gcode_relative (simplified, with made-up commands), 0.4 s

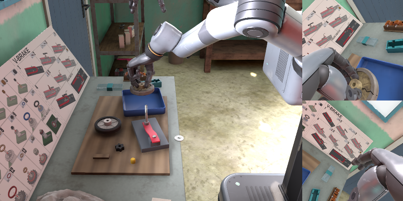R 576 -193 331, 0 0 -100, 100 0 0, 96, tips 17 -13 122, 29 106 123, 6 107 125, -18 107 121. L 596 -6 108, 0 1 -100, -91 41 0, 16, tips 16 -27 123, 25 -60 125, 6 -59 124, -14 -43 56. Camera 521 952 581, 4 -87 -49, -100 -3 -1

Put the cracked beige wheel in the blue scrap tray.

T1 G91 G1 X0.1 Y0.2 Z0.0
T2 G91 G1 X1.1 Y-8.2 Z-28.5 A-0.3 B0.1 C0.2 S0.5
